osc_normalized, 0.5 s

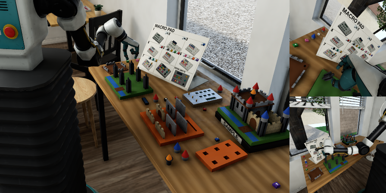R 574 -362 126, -1 0 -100, 47 -88 0, 20, tips 15 22 124, 15 71 125, 6 43 74, -10 40 65, -22 39 58. Base. Camera -915 -538 728, 86 6 -50, 7 -100 0

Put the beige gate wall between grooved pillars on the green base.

[0.001, 0.000, 0.087, 0.000, 0.000, 0.000, 0.56, -0.003, -0.010, 0.003, -0.003, 0.011, 0.003, 0.000, 0.000, 0.015, 0.000, 0.000, 0.000, 0.000, 0.000, 0.000, 0.000, 0.000, 0.000]
